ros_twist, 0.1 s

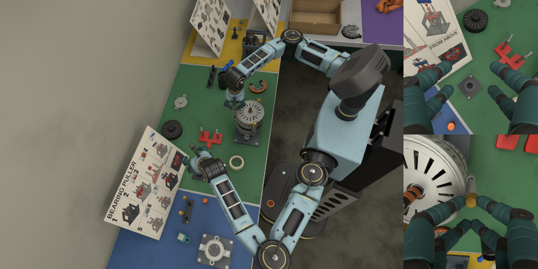R 476 -43 175, 4 -8 -100, 92 39 0, 12, tips 18 -14 131, 19 15 131, -19 6 132, -19 -7 132. L 494 299 236, 61 -28 -74, -42 -91 0, 47, tips 19 32 131, 19 -32 131, -19 -32 131, -19 32 131. Base. Camera 168 585 1198, 32 -36 -88, -87 -48 -12

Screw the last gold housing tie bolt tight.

right_twist: {linear: {x: -0.035, y: -0.004, z: -0.001}, angular: {x: 0.00, y: 0.00, z: -2.06}}
right_gripper: {position: 0.000}
right_thumb: {thumb_x: 0.000, thumb_y: 0.058, thumb_z: -0.032}
right_index: {index_x: 0.000, index_y: -0.073, index_z: -0.053}
right_middle: {middle_x: 0.000, middle_y: -0.068, middle_z: -0.050}
right_ring: {ring_x: 0.000, ring_y: 0.068, ring_z: -0.050}
left_twist: {linear: {x: 0.000, y: 0.000, z: 0.000}, angular: {x: 0.00, y: 0.00, z: 0.00}}
left_gripper: {position: 0.047}
left_thumb: {thumb_x: 0.000, thumb_y: 0.000, thumb_z: 0.000}
left_index: {index_x: 0.000, index_y: 0.000, index_z: 0.000}
left_middle: {middle_x: 0.000, middle_y: 0.000, middle_z: 0.000}
left_ring: {ring_x: 0.000, ring_y: 0.000, ring_z: 0.000}
cmd_vel: {linear: {x: 0.000, y: 0.000}, angular: {z: 0.00}}
